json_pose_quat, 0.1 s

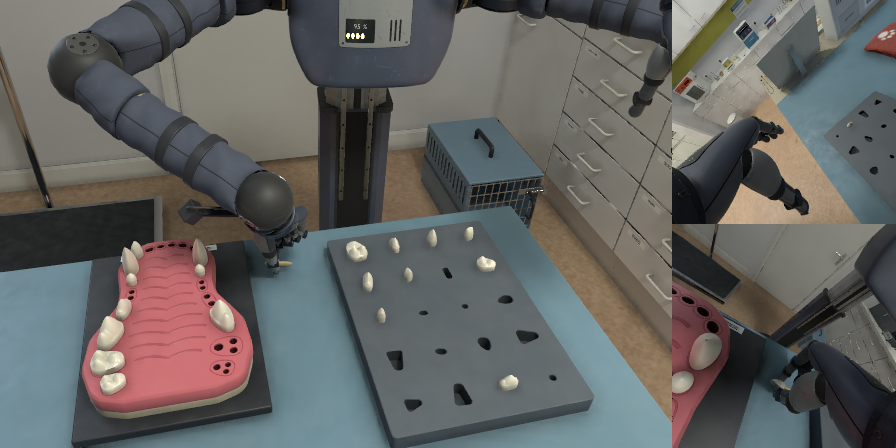R 409 -181 26, 0 7 -100, -100 7 0, 1, tips 15 35 124, 16 58 126, 7 44 68, -10 40 60, -21 40 54. L 546 274 324, 0 0 -100, -100 0 0, 96, tips 15 12 123, 21 -106 124, 4 -106 125, -13 -107 122, -28 -104 102. Base. Camera 1133 -159 682, -77 8 -63, 8 100 2
{"right": {"position": [0.409, -0.181, 0.026], "rotation": [0.025, -0.682, 0.731, 0.024], "gripper": 0.001, "thumb": [0.015, 0.035, 0.124], "index": [0.016, 0.058, 0.126], "middle": [0.007, 0.044, 0.068], "ring": [-0.010, 0.040, 0.060], "little": [-0.021, 0.040, 0.054]}, "left": {"position": [0.546, 0.274, 0.324], "rotation": [0.000, 0.707, -0.707, 0.000], "gripper": 0.096, "thumb": [0.015, 0.012, 0.123], "index": [0.021, -0.106, 0.124], "middle": [0.004, -0.106, 0.125], "ring": [-0.013, -0.107, 0.122], "little": [-0.028, -0.104, 0.102]}, "base": [0.000, 0.000, 0.000]}

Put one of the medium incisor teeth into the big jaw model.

{"right": {"position": [0.409, -0.180, 0.044], "rotation": [0.025, -0.679, 0.734, 0.024], "gripper": 0.000, "thumb": [0.016, 0.044, 0.122], "index": [0.018, 0.049, 0.123], "middle": [0.007, 0.044, 0.065], "ring": [-0.010, 0.041, 0.058], "little": [-0.021, 0.041, 0.052]}}
